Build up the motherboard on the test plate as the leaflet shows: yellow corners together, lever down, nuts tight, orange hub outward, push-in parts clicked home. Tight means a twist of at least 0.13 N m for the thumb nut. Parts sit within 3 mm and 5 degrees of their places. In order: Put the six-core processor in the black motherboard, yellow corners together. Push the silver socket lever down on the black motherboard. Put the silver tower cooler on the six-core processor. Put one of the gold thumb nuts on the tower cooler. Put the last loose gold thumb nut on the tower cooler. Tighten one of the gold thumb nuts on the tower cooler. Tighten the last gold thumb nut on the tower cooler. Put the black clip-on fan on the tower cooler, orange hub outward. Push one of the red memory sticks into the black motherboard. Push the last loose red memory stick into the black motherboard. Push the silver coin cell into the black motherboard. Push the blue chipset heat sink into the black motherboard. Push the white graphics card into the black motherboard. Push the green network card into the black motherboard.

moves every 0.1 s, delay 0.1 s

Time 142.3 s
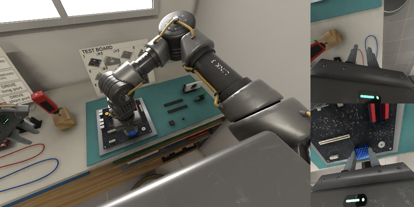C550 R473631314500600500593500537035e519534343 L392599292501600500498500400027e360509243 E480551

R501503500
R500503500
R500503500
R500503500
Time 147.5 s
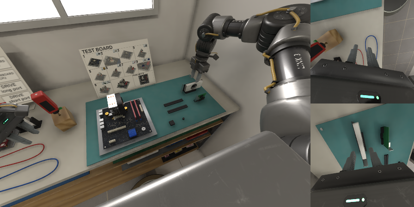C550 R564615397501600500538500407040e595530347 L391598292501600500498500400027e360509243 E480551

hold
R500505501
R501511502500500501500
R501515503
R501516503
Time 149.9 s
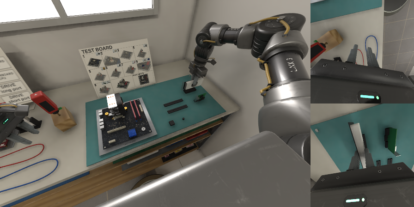C550 R564620397500600500538500407016e595533347 L391598292501600500498500400027e360509243 E480551

R466480475
R453490467e490488501
R447495462e483487503
R446496460e479488504
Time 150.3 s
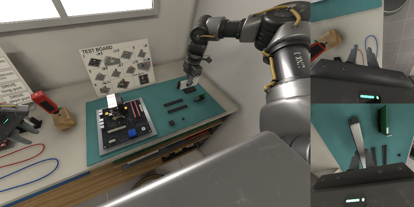C550 R547615385500600501538501407016e592527347 L391599292501600500498500400027e360509243 E480551

R446496460e475491505
R446496460
R445496460e464492506
R445497460e458487504
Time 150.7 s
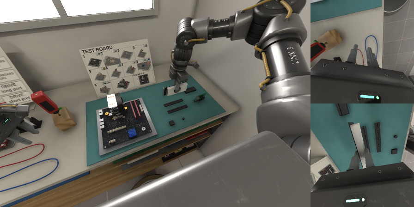C550 R526613370500600501538501407016e580524349 L391598292501600500498500400027e360509243 E480551

R445497460499500500500e455487503
R445496460e452491502
R445496459e450495501
R446496460e449496498
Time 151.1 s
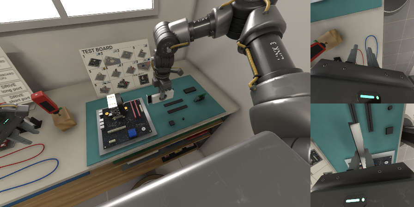C550 R505612354500600500538500407016e561520350 L392599292501600500498500400027e360509243 E480551

R446496460e447497495
R446496460e446498492
R446496461e445498488
R446496461e445499485
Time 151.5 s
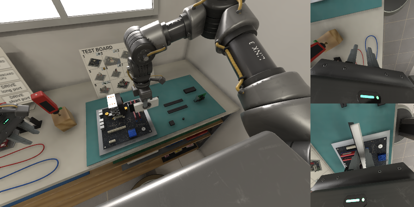C550 R483611338500600500538500407016e540519347 L392599292501600500498500400027e360509243 E480551

R446496460e444499481
R447497461e445501478
R450505464e448507477
R456514467e453513478
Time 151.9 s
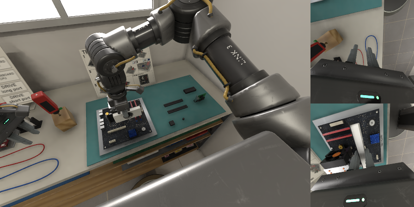C550 R462611323500600500538500407016e518520339 L392599292501600500498500400027e360509244 E480551

R471521478e467518486
R487523490e483517495
R497516499500501501500e495510500
Re499505501
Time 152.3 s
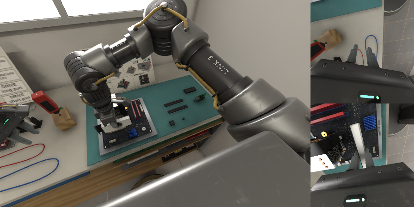C550 R455619317500600500537500407016e509526335 L392599292501600500498500400027e360509243 E480551

R501500500
hold
hold
hold
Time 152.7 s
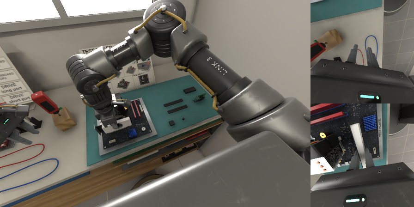C550 R455619317500600500537500407016e509527335 L392599292501600500498500400027e360509243 E480551

hold
hold
R500500501
R500501502
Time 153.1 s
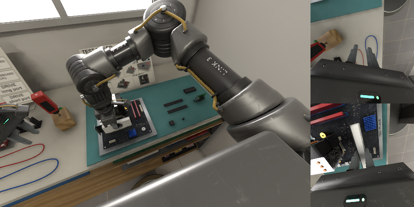C550 R454619317500600500537500407016e509527335 L392599292501600500498500400027e360509243 E480551

R500502502
R500502502
R500503501
R500503500
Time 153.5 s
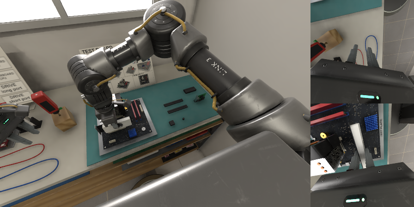C550 R454620318500600500537500407016e509528336 L392599292501600500498500400027e360509243 E480551

R500503499
R500504500
R501504500
R500505500
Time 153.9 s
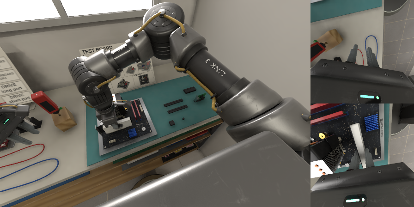C550 R454622318500600500537500407016e508529336 L391599292501600500498500400027e360509243 E480551

R500505500
R500504500
R500503500
R500504500
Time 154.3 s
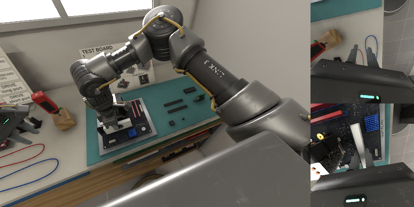C550 R454623318500600500537500407016e508530336 L391599292501600500498500400027e360509244 E480551

hold
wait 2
R500501501
R500499501
R500498501
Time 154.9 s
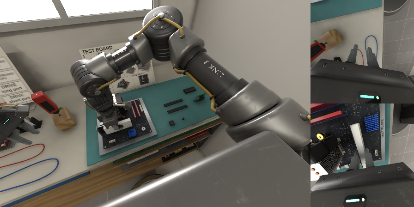C550 R454623318500600500537500407016e508530336 L392599292501600500498500400027e360509244 E480551

R500497501
R500496501
hold
hold
R500499500
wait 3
R500500500500500500516
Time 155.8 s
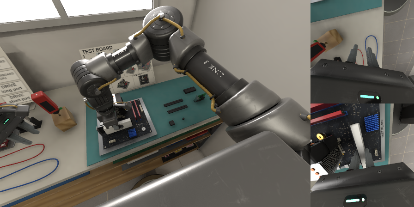C550 R454624318500600500537500407016e508530336 L392599292501600500498500400027e360509243 E480551

hold
hold
hold
hold
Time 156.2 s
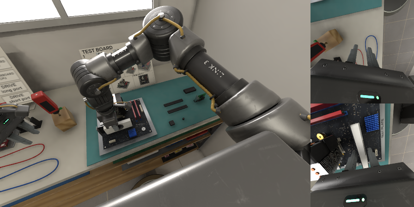C550 R454624318500600500537500407032e508530336 L392599292501600500498500400027e360509243 E480551

hold
R501484500
R502470502
R510466506
R522475510
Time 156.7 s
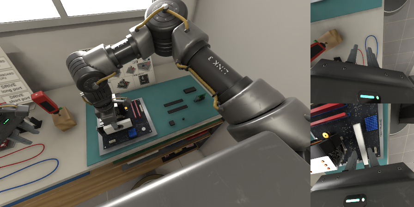C550 R456615319500600500537500407032e511524336 L392599292501600500498500400027e360509243 E480551

R539487518
R553498525500499499492e549493523
R561505529e557497524
R563505530e560498521
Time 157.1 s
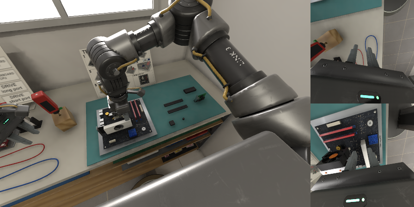C550 R474612328500600500538500407024e529521344 L392599292501600500498500400027e360509243 E480551

R562505529
R562505529500499500500
R562505528
R562505528
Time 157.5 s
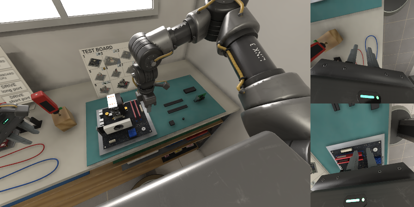C550 R499614339500600500539500408024e555522351 L392599292501600500498500400027e360509243 E480551

R561505528e562503500
R562505529500499499500e561503496
R561504529e559504492
R561505529e559506489
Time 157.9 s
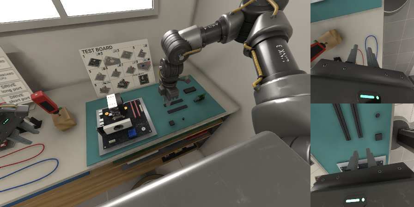C550 R523616351500600500540500408024e580524350 L391599292501600500498500400027e360509243 E480551

R562505529
R562505529
R562505529
R561505529501499500500
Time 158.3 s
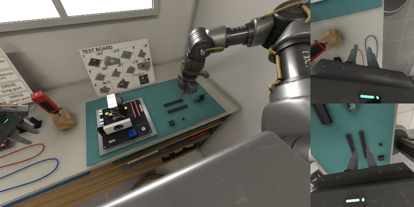C550 R548618363500600500540500408024e601528343 L391598292501600500498500400027e360509243 E480551

R561505528e537507481
R560505528500499499500
R551504524
R539503518
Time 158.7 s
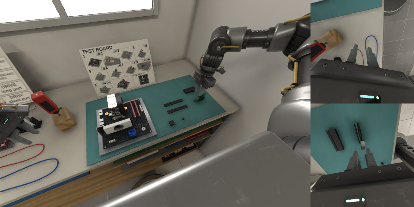C550 R571620373500600499541500409024e614531337 L391599292501600500498500400027e360509243 E480551

R521501510
R507500504
hold
hold
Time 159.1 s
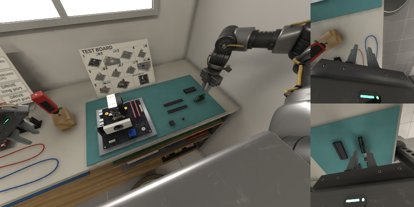C550 R576621376500600500541500409024e617532335 L391599292501600500498500400027e360509243 E480551

hold
hold
R499510499501501501500
R497520498
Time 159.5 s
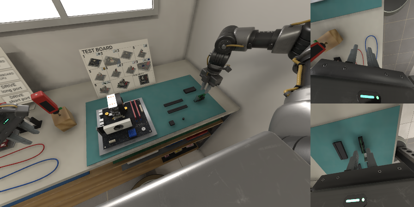C550 R576622376500600500541500409024e617533335 L391599292501600500498500400027e360509243 E480551

R498527498
R498527499500501500500
R500519500
R500510500
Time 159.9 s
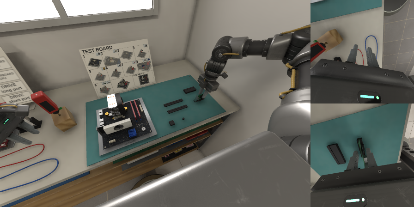C550 R575632375500600500539500408024e616538337 L391599292501600500498500400027e360509243 E480551

R500503500
hold
hold
R500500500500500500476
hold
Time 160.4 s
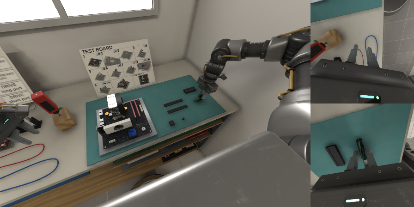C550 R575633375500600501539501408024e616538337 L391599292501600500498500400027e360509243 E480551

hold
hold
hold
hold
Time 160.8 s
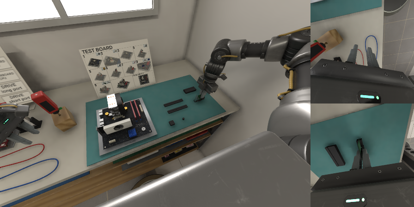C550 R575633375500600501539501408004e616538337 L391599292501600500498500400027e360509243 E480551

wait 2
R500486500e500490498
R498475498
R485476491
R470488482
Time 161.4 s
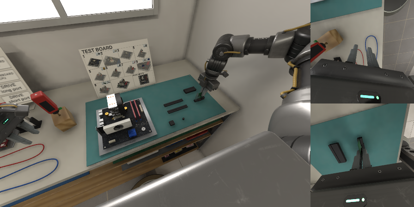C550 R573626374500600501539501408004e616534336 L391598292501600500498500400027e360509243 E480551

R456496475
R447498470e473493516
R443497467e466491518
R441496466e461490519
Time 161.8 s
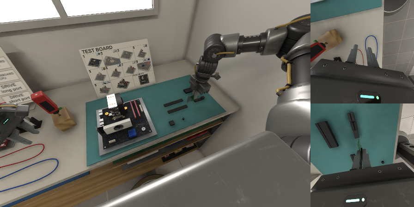C550 R554625363500600501539501408004e606532342 L391599292501600500498500400027e360509243 E480551

R442496465e455493519
R441496466e450494519
R442496466e446494517
R442496467499501500500e441493514
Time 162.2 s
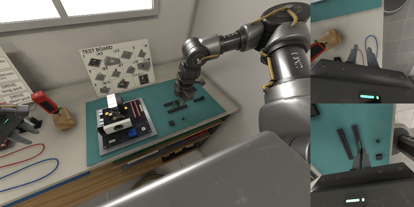C550 R531623350500600501539501408004e586529349 L391599292501600500498500400027e360509243 E480551

R442496466e437492510
R442496466e437495507
R442496466e434496502
R442497466e435496498
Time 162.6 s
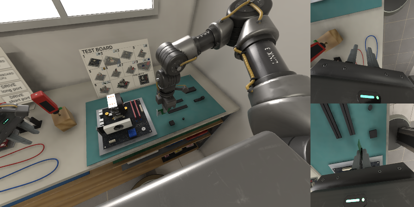C550 R508621336501600501538500408004e561526352 L392599292501600500498500400027e360509243 E480551

R442497466e434497493
R443496466e437498489
R442496466e438498485
R442496466500501501500e439499480
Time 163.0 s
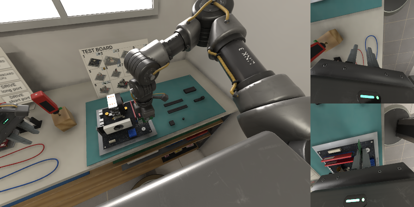C550 R486620323501600500538500408004e535525348 L392598292501600500498500400027e360509243 E480551

R442496467e441500476
R442496467e444501473
R443497467e446503470
R446499468e450503468
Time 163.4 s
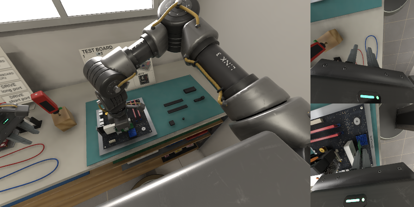C550 R462619309500600500538500407004e511526337 L392598292501600500498500400027e360509243 E480551

R461508476e463507475
R477515486
R491513495
hold
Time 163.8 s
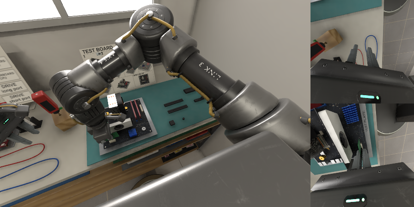C550 R451623302500600500538500407004e500529330 L392599292501600500498500400027e360509243 E480551

hold
hold
hold
hold
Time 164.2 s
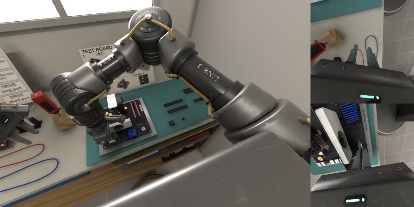C550 R451623302500600500538500407004e500529330 L392599292501600500498500400027e360509243 E480551

hold
hold
hold
R500500500
R500501501
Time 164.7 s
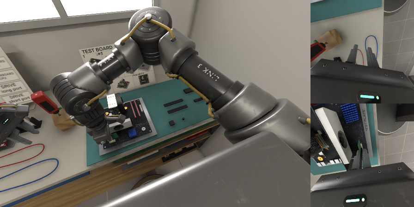C550 R451623303500600500538500407004e500529330 L392599292501600500498500400027e360509243 E480551

R500502501499501500500
R500503502
R500503502
R500503501
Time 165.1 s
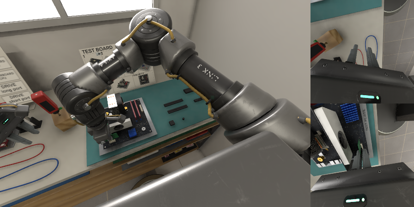C550 R451624303500600499537499407004e500530330 L392599292501600500498500400027e360509243 E480551

R500504500
R500505499
R500506500
R500506500
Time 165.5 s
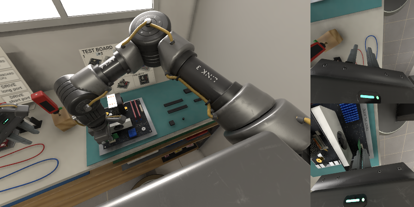C550 R451626303500600499537499407004e500532330 L392599292501600500498500400027e360509243 E480551

R501506500
R500505500
R500504500
hold
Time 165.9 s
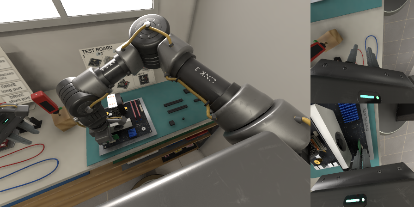C550 R451628303500600499537499407004e500533330 L391598292501600500498500400027e360509243 E480551

hold
hold
R500501501
R501500501
R501499501
R501498501
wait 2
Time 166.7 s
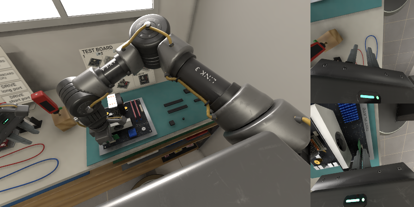C550 R451627303500600499537499407004e500533331 L392598292501600500498500400027e360509243 E480551

R501500500
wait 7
R500500500500500500515
R500500500500500500514
hold
hold
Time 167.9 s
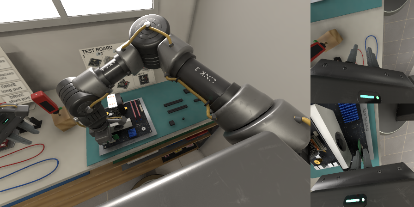C550 R451627303500600499537499407018e500533330 L391599292501600500498500400027e360509243 E480551

hold
hold
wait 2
R501484500
R502469501
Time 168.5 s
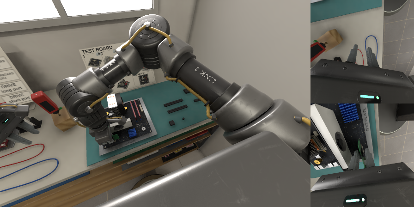C550 R451626303500600499537499407018e500532330 L392599292501600500498500400027e360509243 E480551

R507464506
R516470511500500500540
R531478521500500499540
R544485529500500499540
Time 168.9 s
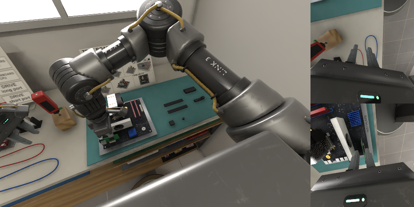C550 R457613307500600500537500407019e508523334 L392599292501600500498500400027e360509244 E480551

R551490534500500500540e551487526
R552491534500500500526
R552490534
R551490533e556486514
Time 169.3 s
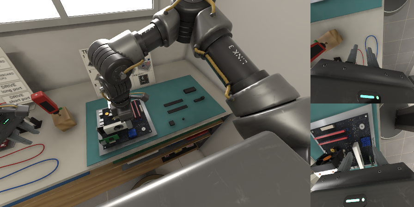C550 R477610321500600500537500407060e529519344 L391599292501600500498500400027e360509243 E480551

R552490535e557480508
R552490534e557483505
R551490534e557490504
R550491533
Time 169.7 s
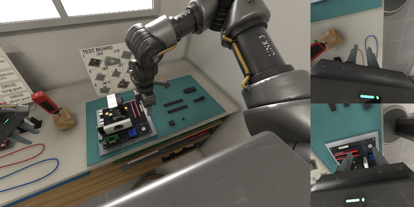C550 R497606334500600500537500407060e553513347 L392599292501600500498500400027e360509243 E480551

R543492528
R533494521501500499500
R518497512
hold
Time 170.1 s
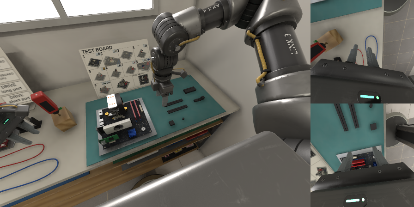C550 R511603343500600500537500407060e568512347 L391599292501600500498500400027e359509243 E480551

hold
hold
hold
hold
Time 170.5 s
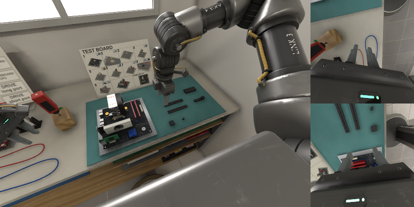C550 R511603344501600500537500407060e568512347 L392599292501600500498500400027e360509243 E480551

hold
hold
hold
hold
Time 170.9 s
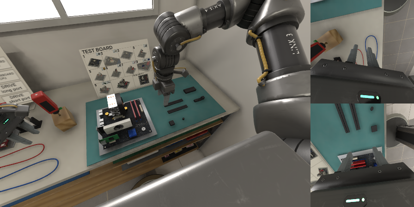C550 R511603344501600501537500407060e568512347 L392599292501600500498500400027e360509243 E480551

hold
hold
hold
hold
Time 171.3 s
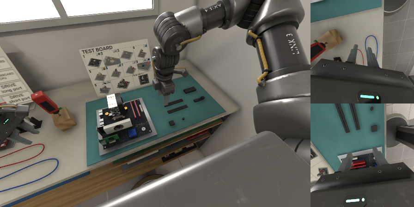C550 R511603344501600501537500407060e568512347 L391599292501600500498500400027e360509243 E480551

done
